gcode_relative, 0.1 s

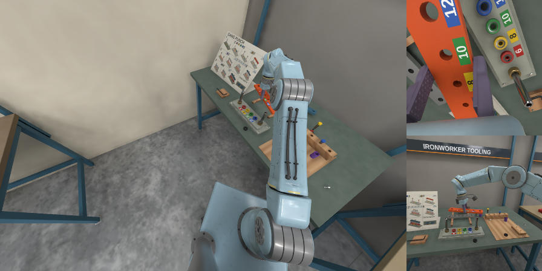R 705 109 162, -18 -11 -98, -53 85 0, 48. Camera 6 210 699, 51 20 -84, 36 -93 0

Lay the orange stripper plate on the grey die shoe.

G91 G1 X-1.5 Y2.1 Z-0.2 A0.0 B0.0 C3.8 S37.8
